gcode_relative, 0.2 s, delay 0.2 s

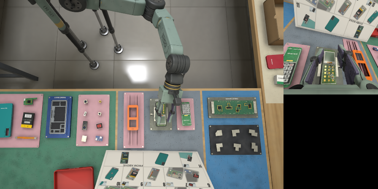R 879 15 65, 58 -58 -57, -55 -79 25, 42. Base. Camera 820 -65 775, -11 9 -99, 58 82 0

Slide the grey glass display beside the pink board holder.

G91 G1 X0.2 Y0.0 Z-3.3
